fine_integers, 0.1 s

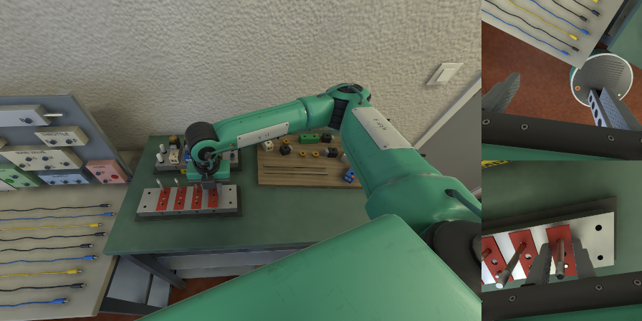R 449 -52 58, 0 0 -100, -30 -95 0, 29. L 383 449 289, 0 0 -100, 0 -100 0, 110. Base. Head -20 49. Camera 128 -25 556, 62 -23 -75, -34 -94 0
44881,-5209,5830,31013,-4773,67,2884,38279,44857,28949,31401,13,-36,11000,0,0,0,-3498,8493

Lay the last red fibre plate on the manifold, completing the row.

44762,-5150,5155,31026,-4763,16,1885,38241,44849,28957,31410,12,-18,11000,-1,9,1,-3495,8492
